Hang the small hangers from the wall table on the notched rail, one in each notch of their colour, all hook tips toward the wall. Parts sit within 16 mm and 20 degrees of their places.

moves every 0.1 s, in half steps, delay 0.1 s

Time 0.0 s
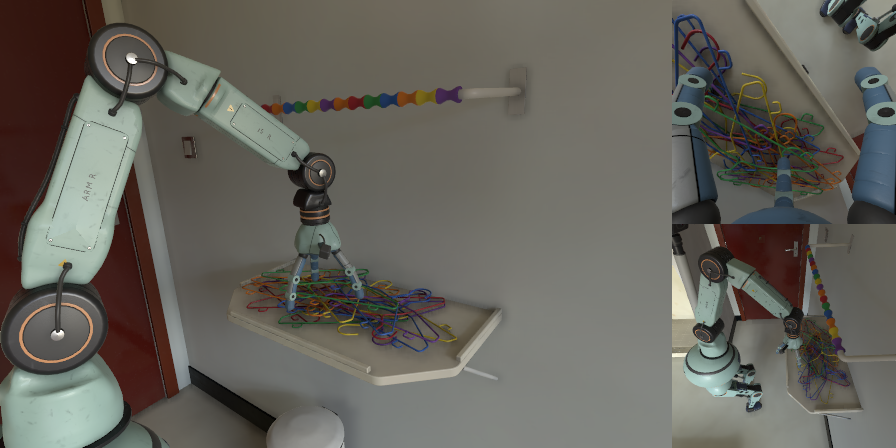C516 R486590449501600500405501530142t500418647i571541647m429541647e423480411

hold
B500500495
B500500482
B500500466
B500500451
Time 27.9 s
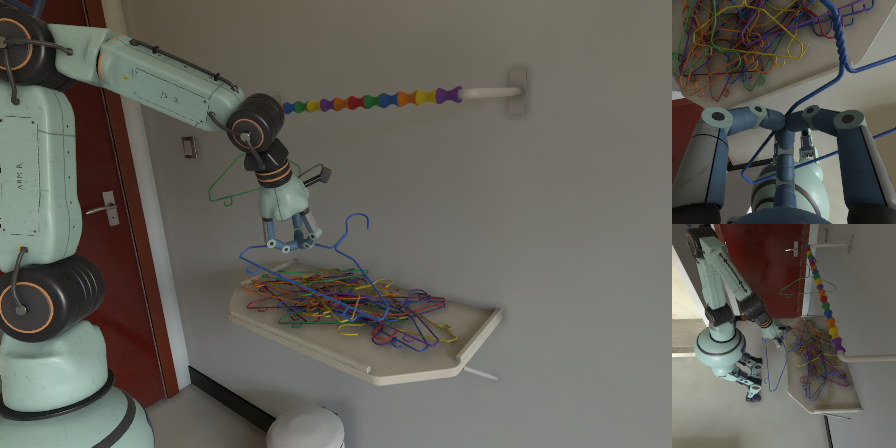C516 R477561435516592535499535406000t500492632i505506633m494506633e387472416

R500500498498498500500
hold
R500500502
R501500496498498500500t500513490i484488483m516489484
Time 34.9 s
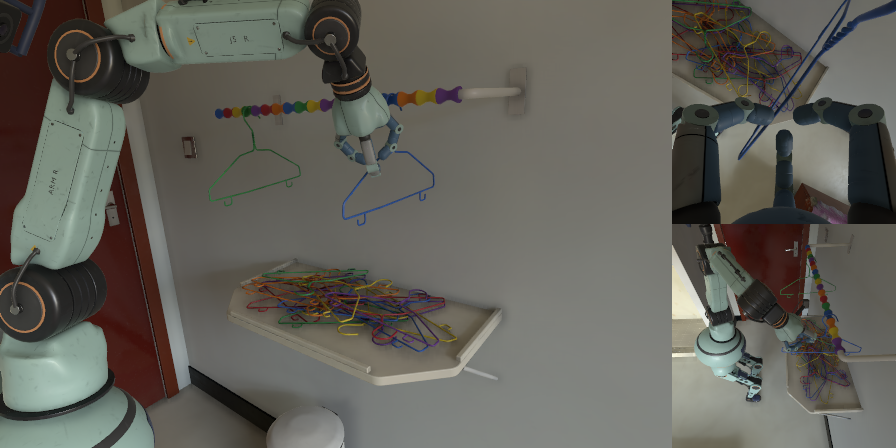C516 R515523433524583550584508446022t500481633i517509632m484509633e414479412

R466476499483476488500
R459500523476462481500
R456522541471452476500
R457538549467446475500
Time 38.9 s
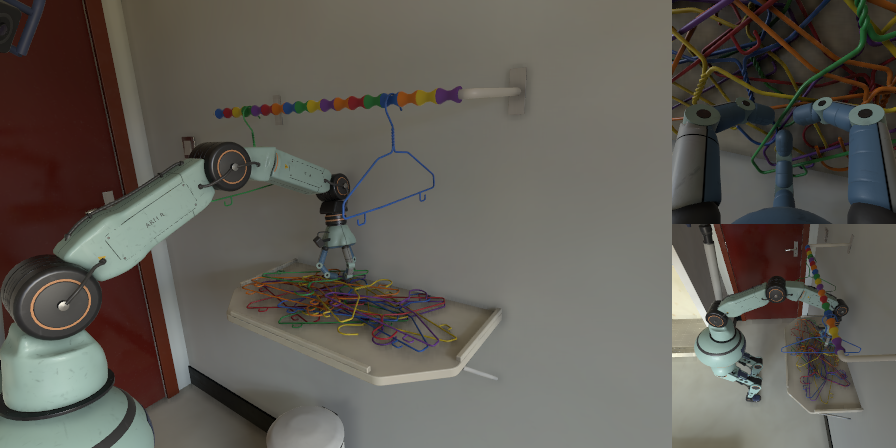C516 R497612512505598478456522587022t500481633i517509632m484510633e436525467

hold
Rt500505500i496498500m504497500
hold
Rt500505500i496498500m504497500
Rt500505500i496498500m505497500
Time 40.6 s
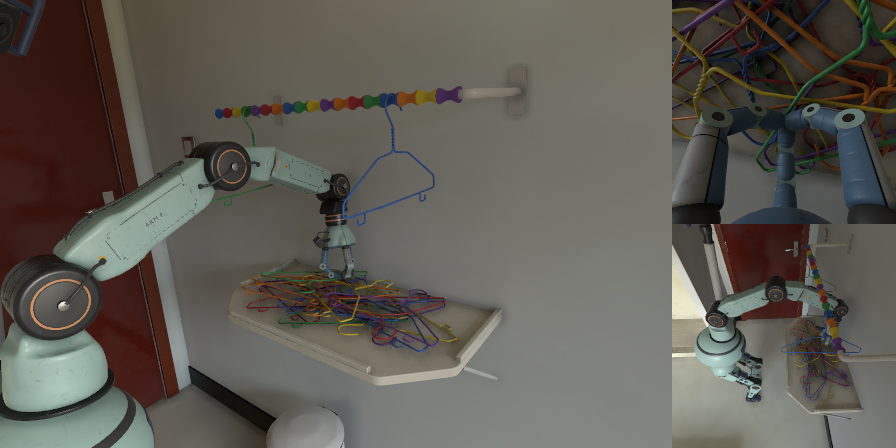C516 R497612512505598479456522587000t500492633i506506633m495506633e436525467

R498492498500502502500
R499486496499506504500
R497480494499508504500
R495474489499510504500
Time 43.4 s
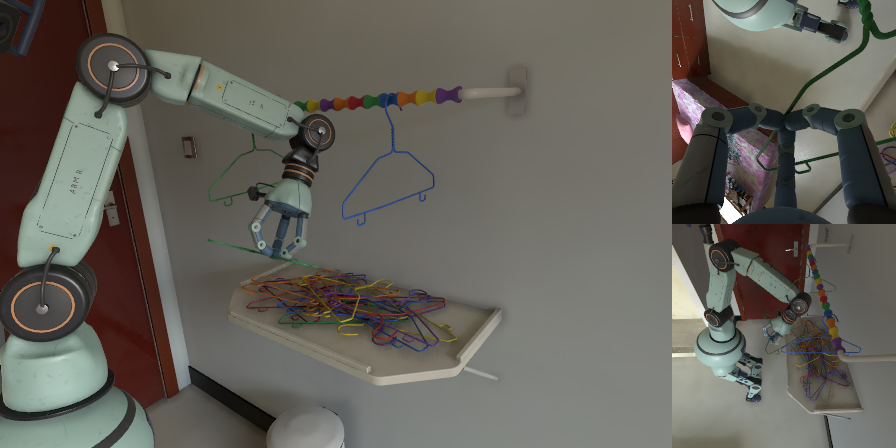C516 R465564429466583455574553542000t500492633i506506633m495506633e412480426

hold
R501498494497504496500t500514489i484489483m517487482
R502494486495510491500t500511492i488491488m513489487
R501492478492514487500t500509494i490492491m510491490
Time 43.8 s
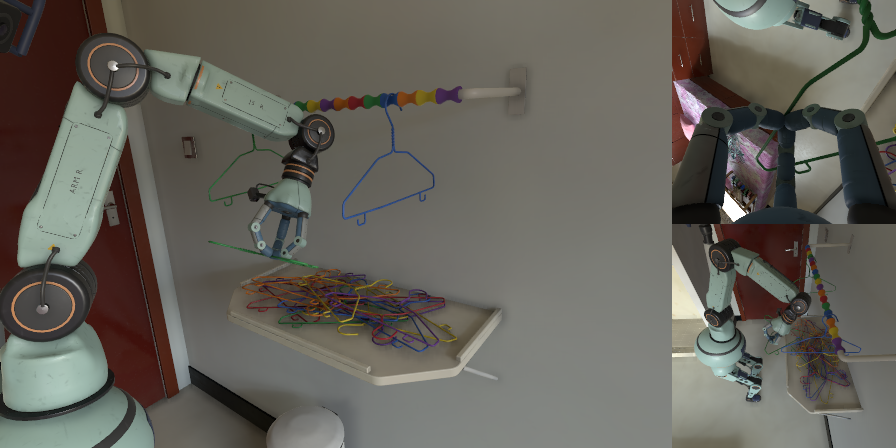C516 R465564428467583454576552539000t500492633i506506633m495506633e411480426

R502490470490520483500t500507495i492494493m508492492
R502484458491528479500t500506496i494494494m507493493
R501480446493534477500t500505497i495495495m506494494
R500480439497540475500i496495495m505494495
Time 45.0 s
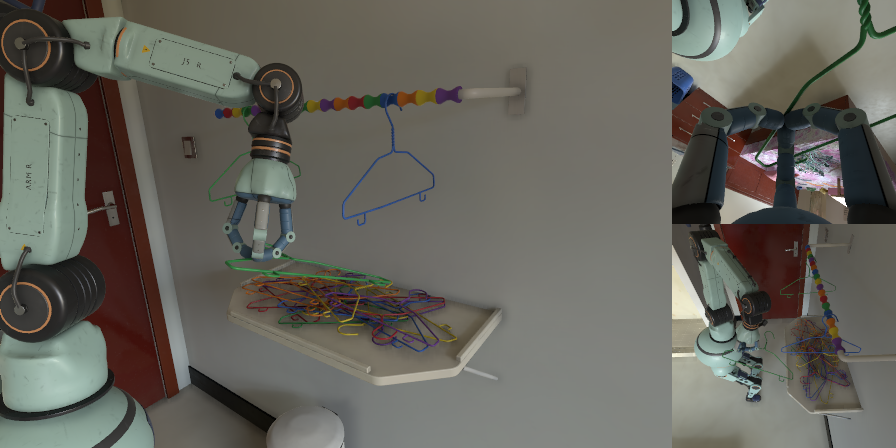C516 R465551393481594472592506461001t500491633i507506633m495506634e393473416

R491482462501526480500i497497497
R492484469500522482500
R491488475500516484500
R490490483500512486500
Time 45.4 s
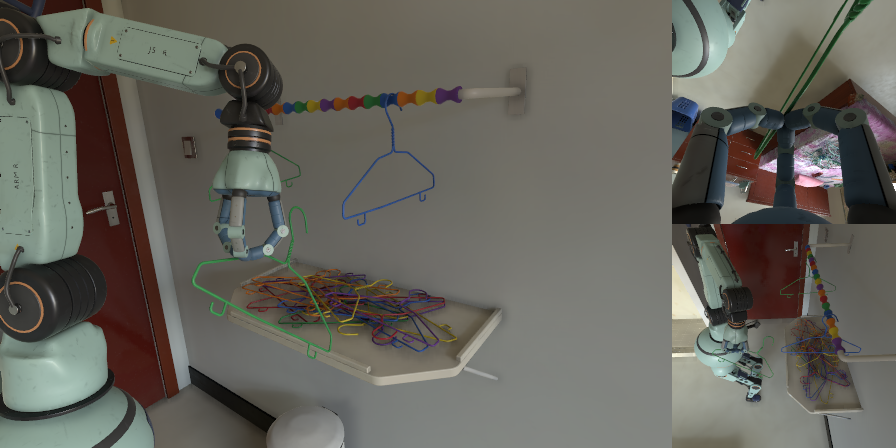C516 R464548385491596475583494444001t500491633i507506633m495506634e386472416

R491490489499508490500
R495496495499504496500
R500498500498502498500
R502500500
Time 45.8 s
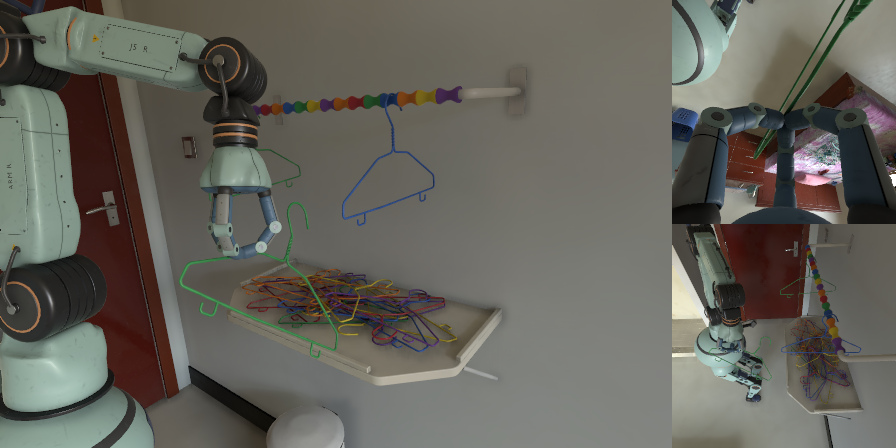C516 R462547383496597475579488440001t500491633i507506633m495506634e382472417

hold
Rt500505497i495495495m506494495
Rt500510493i488492489m512491488
Rt500516488i482488481m519487480
Rt500517486i479487478m521485477
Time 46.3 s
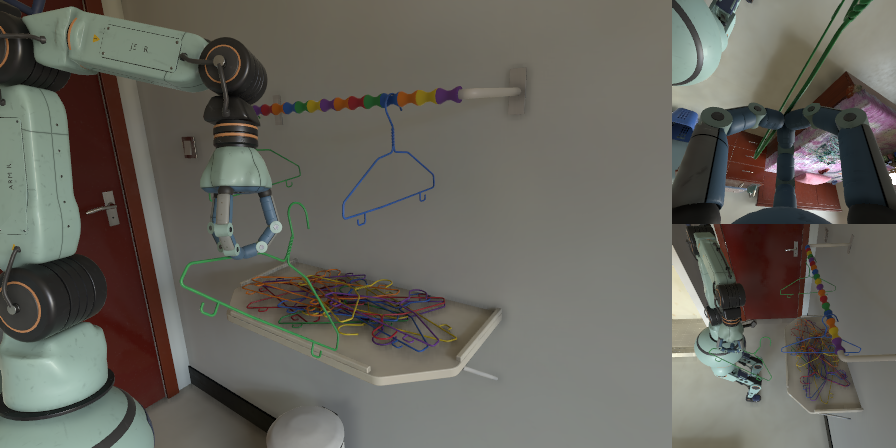C516 R462547383496597475579488440001t500491633i507506633m495506634e381472417

hold
Rm520485477
hold
R500500500502500500500
R502502502506500499500
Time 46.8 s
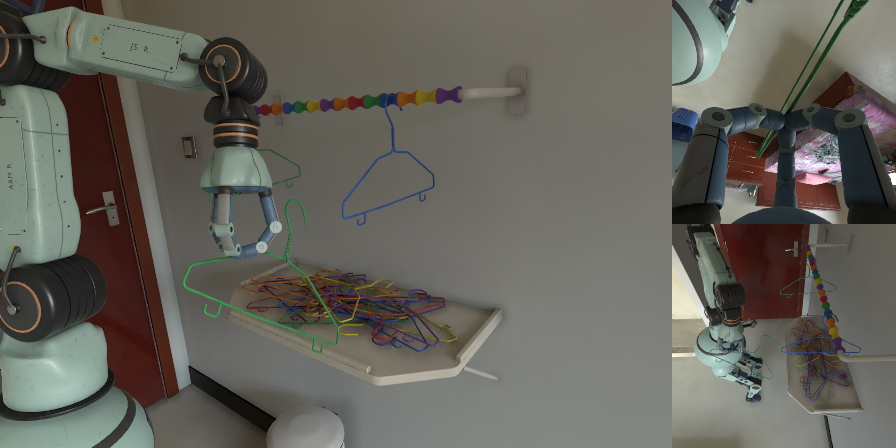C516 R462547383496597475579488440000t500492632i506506633m496506633e381472417

R503504504510500497500
R505508507515500496500
R509512509521500497500
R510516513527500496500
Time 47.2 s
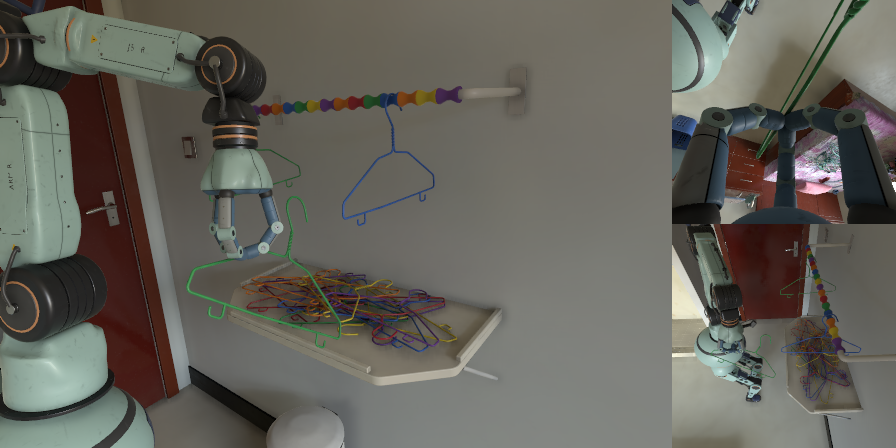C516 R463548384498598482579491439000t500492632i506506633m496506633e382472417

R512518516531500494500
R514520518533500492500
R517520520535502493500
R519520523537502493500
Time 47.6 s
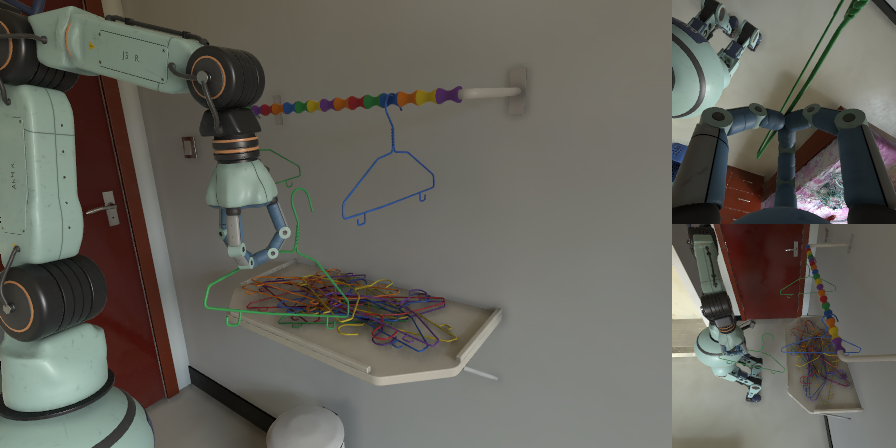C516 R466552388502600504579501438000t500492632i506506633m496506633e386472417

R523520525537500493500
R528518534536500491500
R535514543533500492500
R547502557523500495500
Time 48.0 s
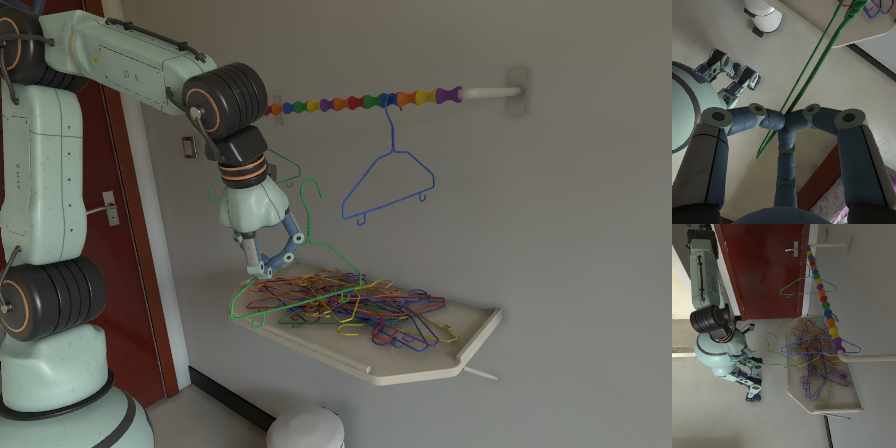C516 R471556395507595531579514440000t500492632i506506633m496506633e393473414

R556484566512500498500
R554462568
R548444563
R541430554
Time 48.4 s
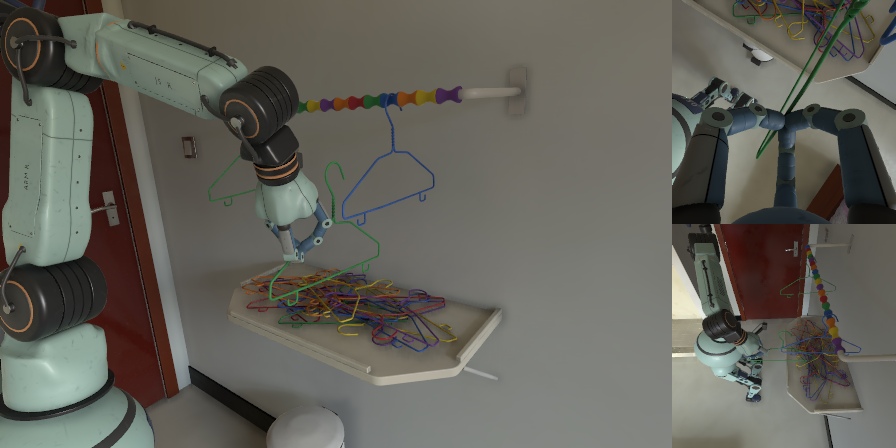C516 R482552409509590542579519442000t500492632i506506633m496506633e398474412

R536420545
R531412536
R526410532
R524418529
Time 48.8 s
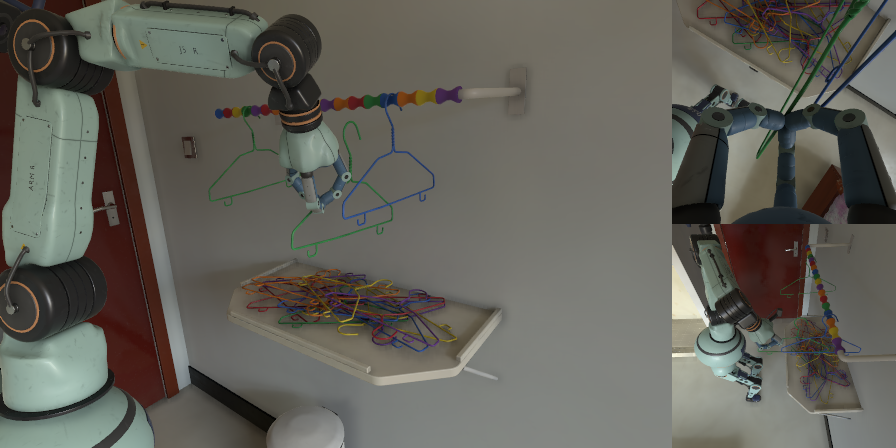C516 R491535419509591541579519442000t500492632i506506633m496506633e401474413

R526428532
R529448536
R533468539
R531494538
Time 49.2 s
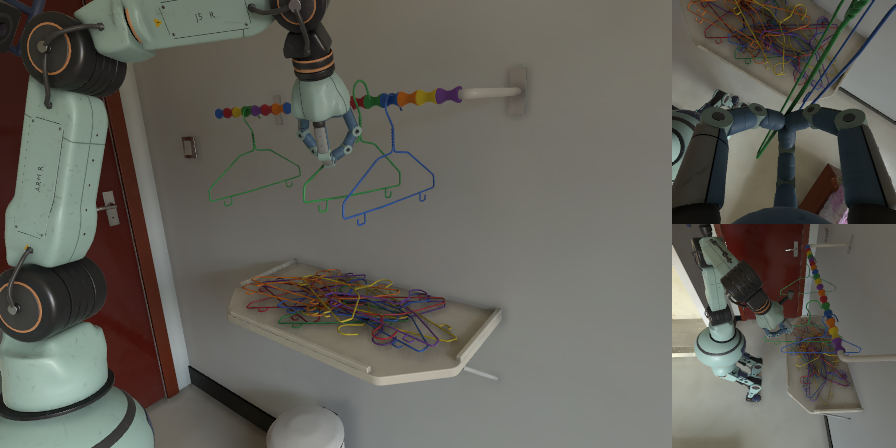C516 R496519426509590542579519442000t500492632i506506633m496506633e406476413

R528518534
R521528525
R514530516
R507526509
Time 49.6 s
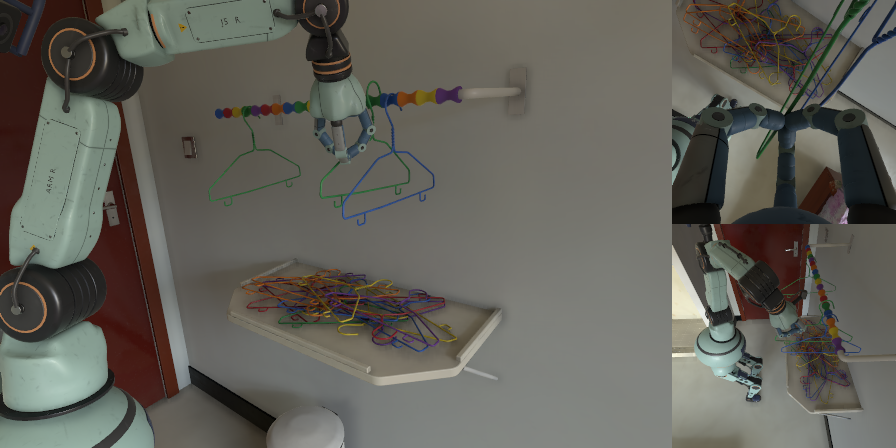C516 R502521434509590542579519442000t500492632i506506633m496506633e411478413

R503522504
R502516502
R500512502
hold
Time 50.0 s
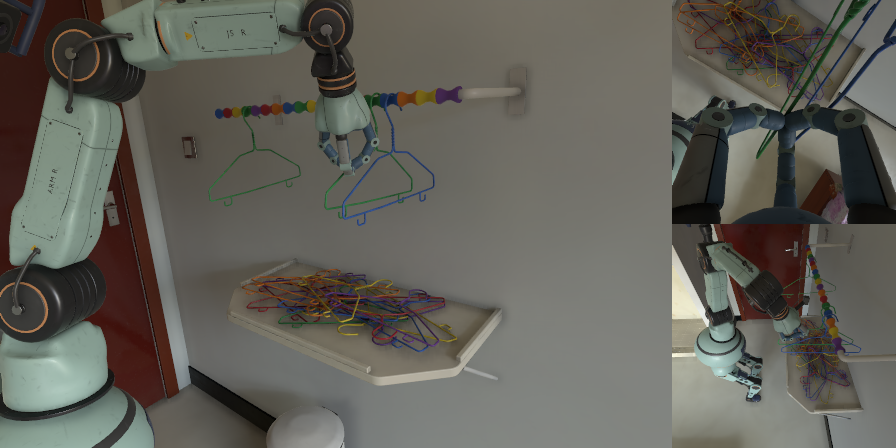C516 R504526435509590542579519442000t500492632i506506633m496506633e412478414

hold
hold
R502500498t500514488i482488481m518486480
R502502498t500505494i492494490m507493490
Rt500493500i505501498m493500498
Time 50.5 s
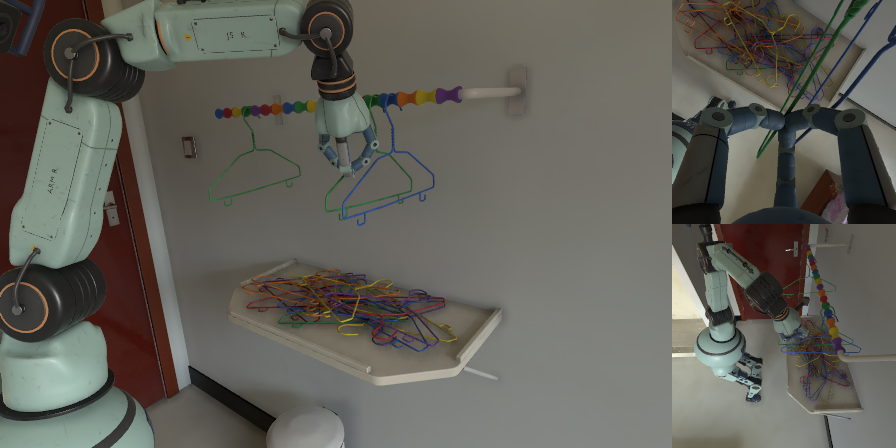C516 R504527435509590542579519442000t500492632i506506633m496506633e412478414

R502502500t500489501i510504500m488504500
Rt500489502m488504501
R502502500
R502502498t500499500m497501501
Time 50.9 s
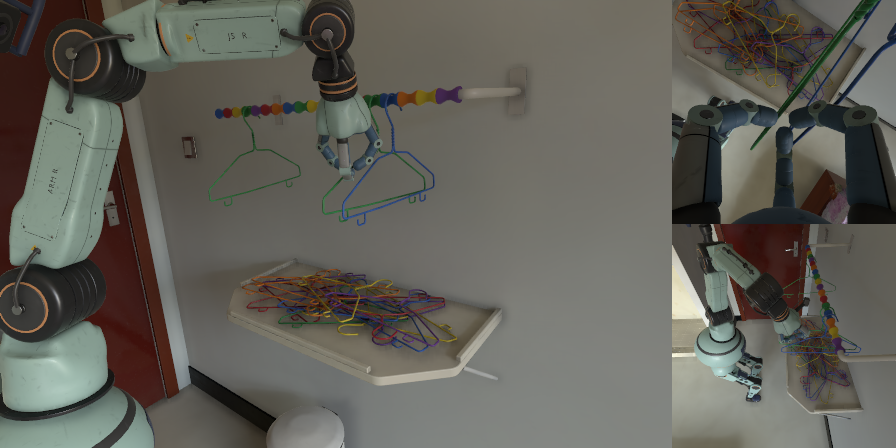C516 R504527435509590542579519442017t500482633i514508632m487508632e412478414

R502500498
R499486492
R494470487500502500500
R485464494498510500500
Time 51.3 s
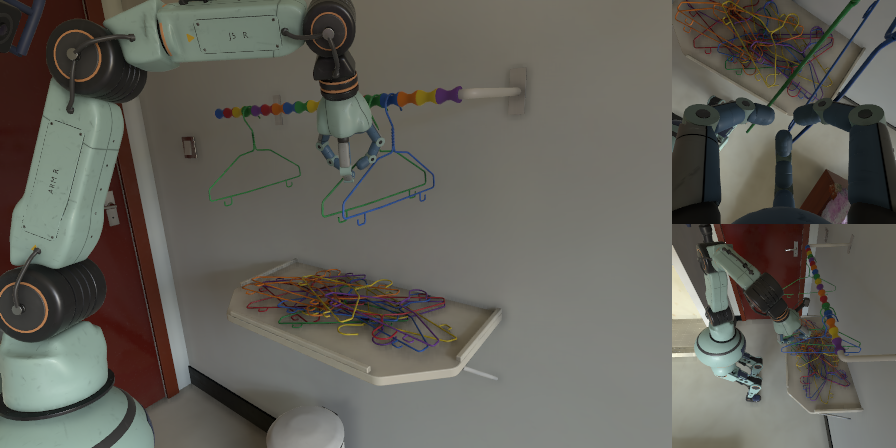C516 R504526434509590542579519442022t500481633i516510633m483509633e412478413

R475468509496520499500
R463500537496532501500
R456536561496542503500
R458560571497548504500
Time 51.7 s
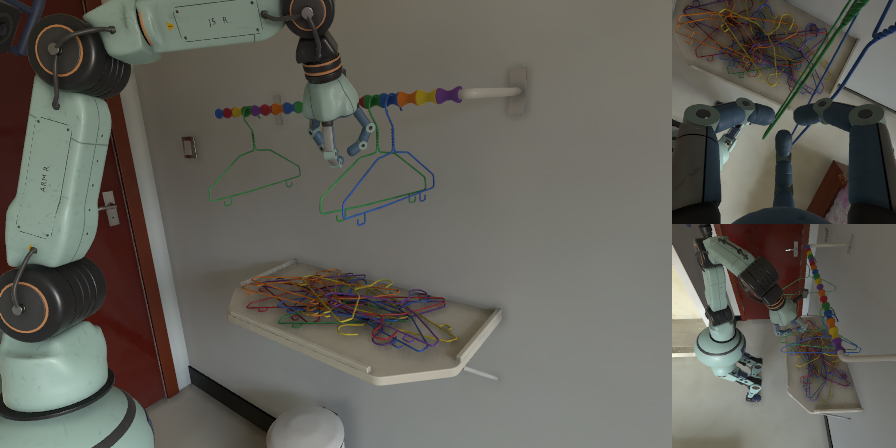C516 R499522437515591539569518430022t500481633i516510633m483509633e404475415

R462570572499548504500
R469576568501544504500
R473580567503544504500
R479584566503542504500
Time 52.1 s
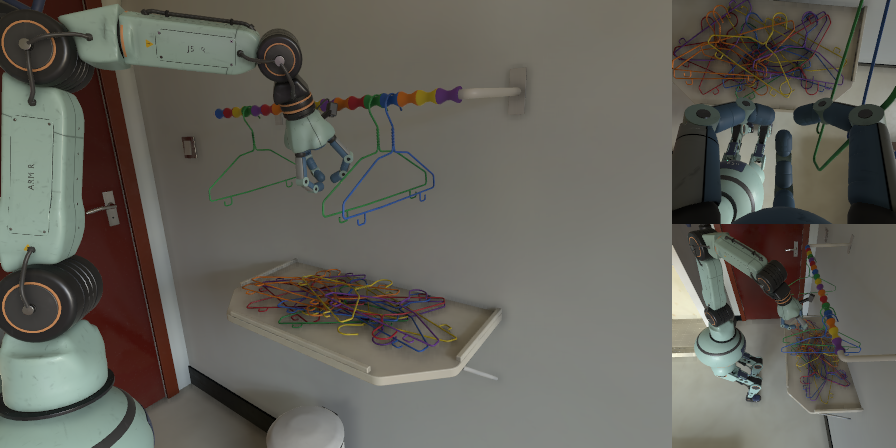C516 R491537452525592531540519411022t500481633i516510633m483509633e391473417

R485586565505540507500
R491590565507540509500
R495592566507538511500
R499592566507536511500
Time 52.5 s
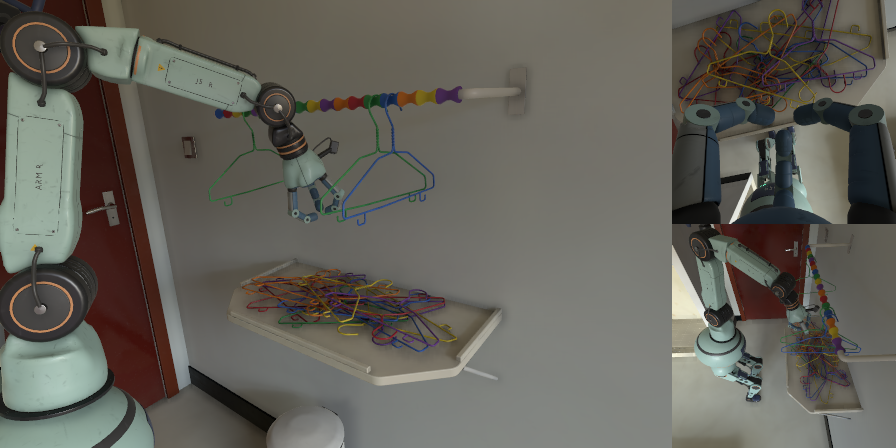C516 R488556466529592526510524403022t500481633i516510633m483509633e393474418

R503590567507534511500
R507592568504534513500
R513592566504534515500
R515590567504532515500
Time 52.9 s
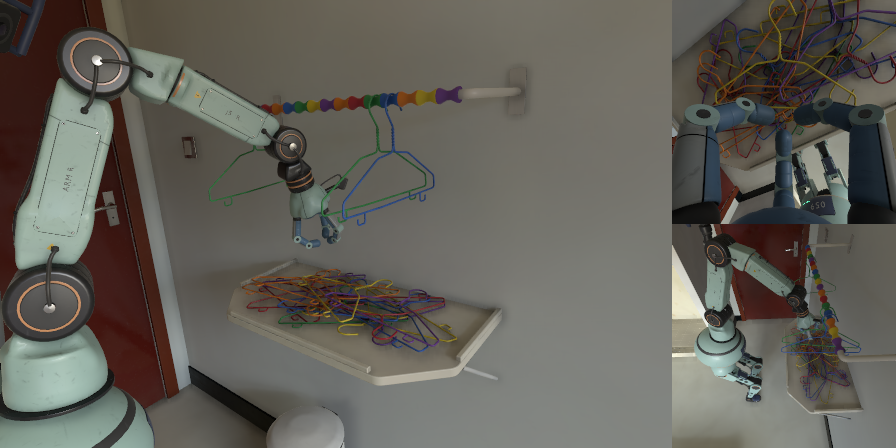C516 R489576481526594522482527405022t500481633i516510633m483509633e406478428

R516588565504530513500
R514580560503528510500
R513568550503524510500
R509548536503518506500
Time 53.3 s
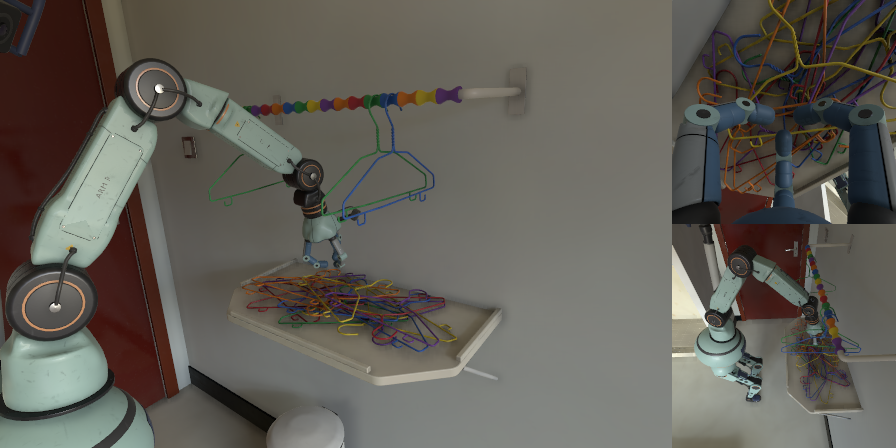C516 R492596495521596518458526413022t500481633i516510633m483509633e420489441

R507534525501512504500
R502518512
hold
hold
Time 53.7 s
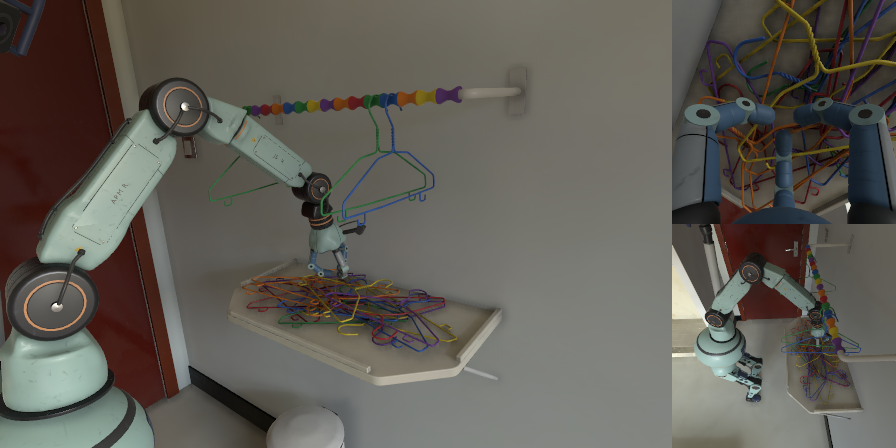C516 R493604501519597517449524418022t500481633i516510633m483509633e425495446

hold
R499506504500504500500
R501514508500506502500
R500520512500508502500
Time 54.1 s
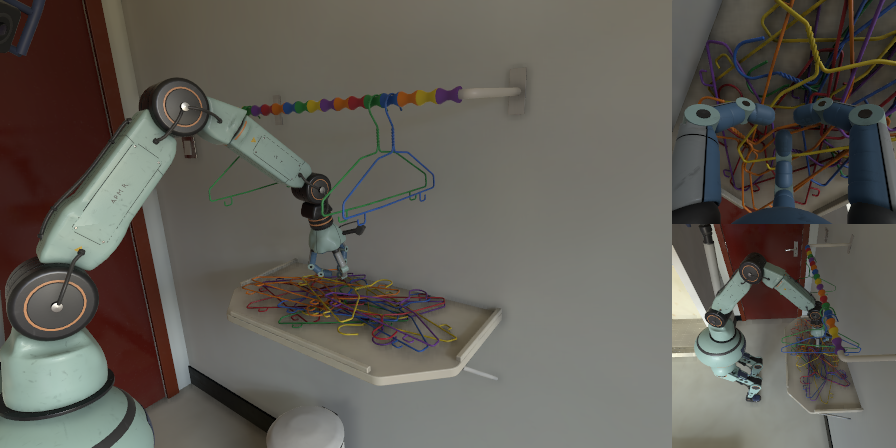C516 R493604502519597517448525418022t500481633i516510633m483509633e425495446

R500526514500510502500
R500526514501510504500
R502524512501508504500
R503520508
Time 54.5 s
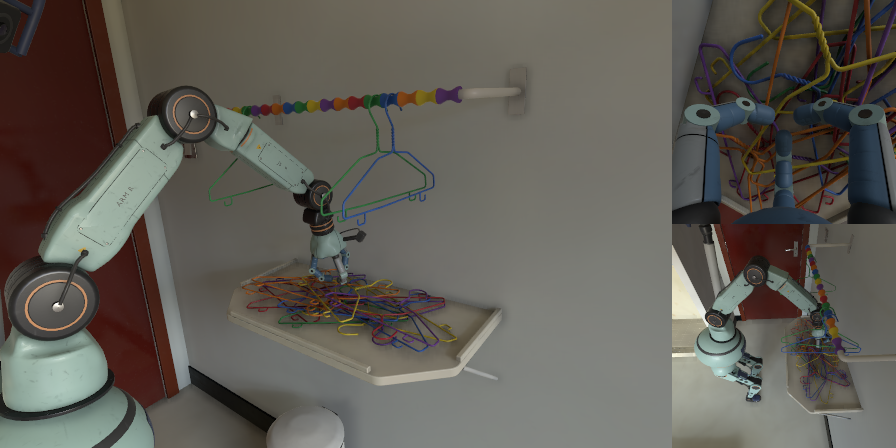C516 R493609504518597516442523422022t500481633i516510633m483509633e427499449

R501514504500502502500
hold
hold
R500500500
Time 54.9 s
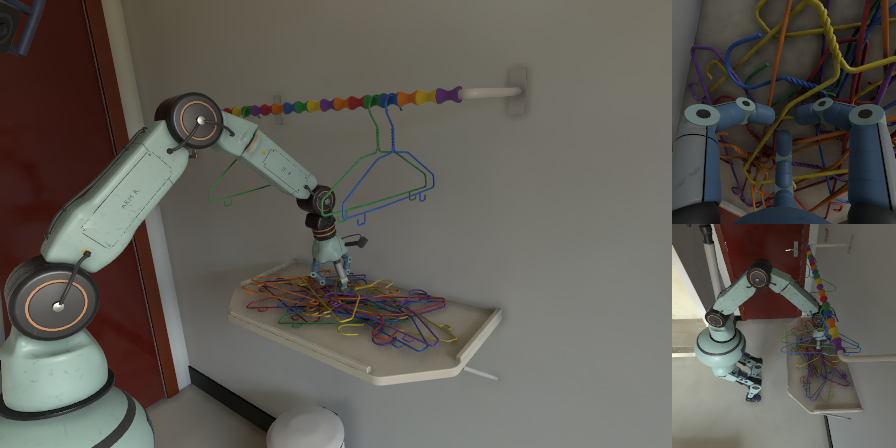C516 R494613506516597516440522424022t500481633i516510633m483509633e429501451

hold
Rt500506500i496497500m505498500
hold
Rt500505500i496497500m505497500
Rt500504500i495498500m505497500
Rt500504500i495498500m505497500
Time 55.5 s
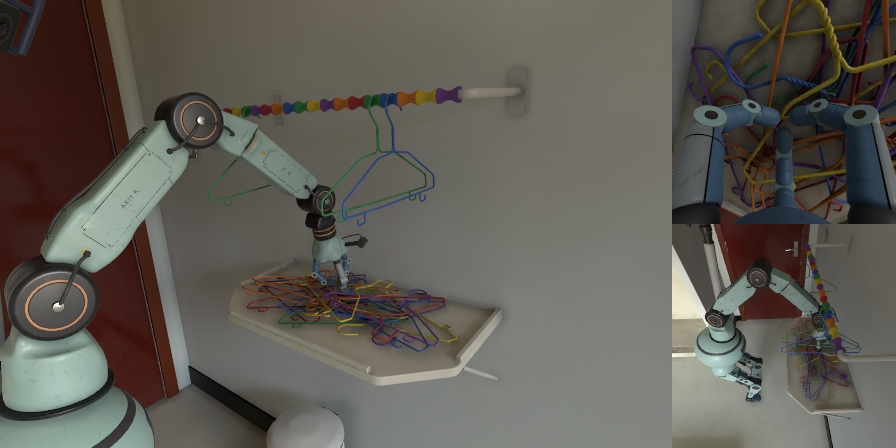C516 R494613506516597516440522424012t500487633i513507633m488507633e429501451

Rt500504500i495498500m505497500
Rt500505500i495497500m505497499
Rt500499500i495497500m505497499
Rt500501499i499498499m502498498
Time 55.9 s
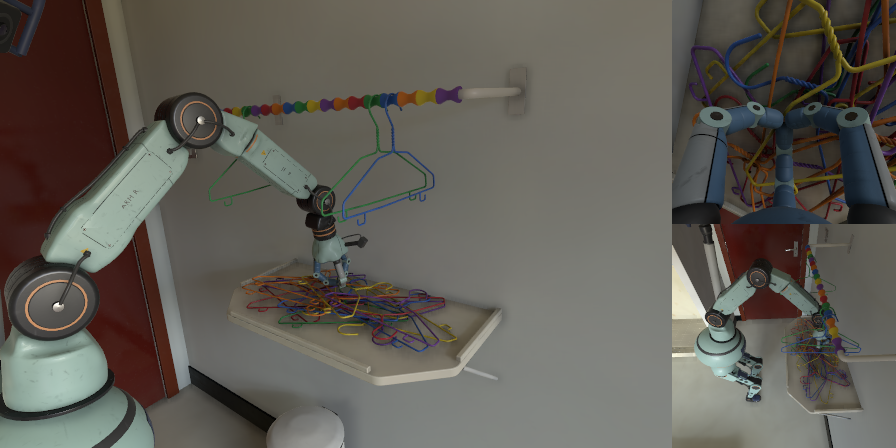C516 R494613506517597516440522424003t500490634i508506634m492505634e429501451

Rt500504497i496496495m506496495
Rt500505497
R500496500t500506497i495497495
R500494498502500500500i494496495m506496495
